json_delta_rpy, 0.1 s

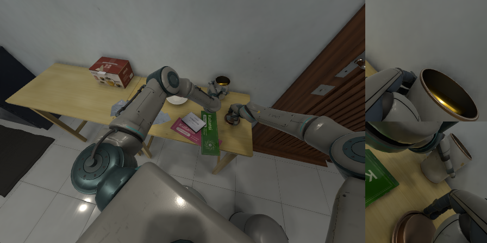R 633 50 743, 7 -9 -99, 80 60 0, 79, tips 15 0 122, 24 94 122, 6 94 123, -8 30 76, -18 32 68. L 770 210 789, 89 -30 -34, -32 -95 0, 93, tips 15 16 119, 21 -110 115, 4 -111 119, -13 -112 116, -28 -107 94. Camera 107 40 1371, 44 31 -84, 58 -82 0

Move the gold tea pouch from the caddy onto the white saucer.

{"right": {"position": {"x": -0.1, "y": 0.0, "z": 9.1}, "grip": 0.84, "little": {"little_x": 0.0, "little_y": -0.4, "little_z": 1.6}}, "left": {"position": {"x": -6.8, "y": 2.6, "z": 4.1}}}
